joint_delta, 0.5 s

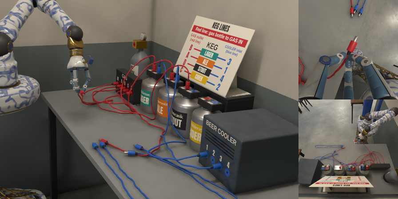R joints -54 56 -85 134 54 43 122, 364 -165 929, -4 -40 -92, -99 12 -1, 3, tips 0 -14 147, 4 5 147, -8 5 146. Torso joints 545. Base. Camera -151 -1742 1478, 46 83 -33, 88 -46 6

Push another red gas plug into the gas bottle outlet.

R501500500498499501500497t500506497i495494496m503497498 B522496500
